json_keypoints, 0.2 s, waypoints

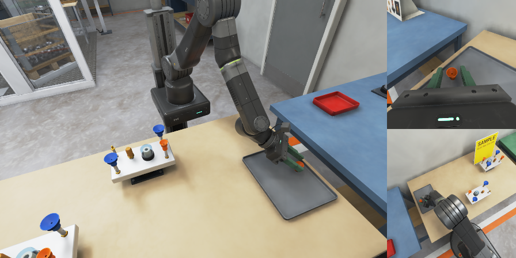R 675 217 905, 60 60 -53, 70 -71 0, 44. Base. Camera 960 -266 1479, -71 25 -66, 39 92 -6
{"arm": {"points": [603.1, 145.2, 968.7, 652.8, 239.4, 905.0, 697.5, 194.1, 904.7]}, "base": [0.0, 0.0, 0.000]}

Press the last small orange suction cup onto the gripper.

{"arm": {"points": [606.3, 148.4, 957.2, 664.9, 233.8, 893.4, 692.1, 206.2, 893.3]}, "base": [-0.1, 0.2, 0.000]}
